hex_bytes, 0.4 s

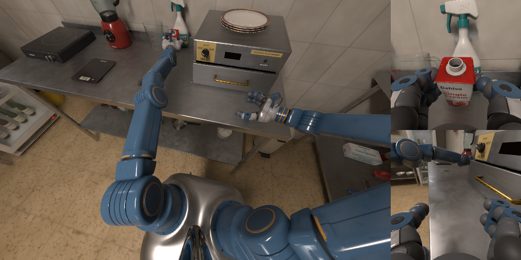R 212 406 369, -81 21 55, 56 0 83, 85, tips 0 -55 116, 15 53 117, -15 53 117. L -132 380 880, 5 -5 100, 100 3 -5, 47, tips 0 37 116, 15 -34 117, -15 -32 117. Camera 494, 0 85 52, 100 0 0

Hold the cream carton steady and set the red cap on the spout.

8008008008008008004028008008008008008008008008008058017F47FF7DD7FFB6C800800800800800800800800800
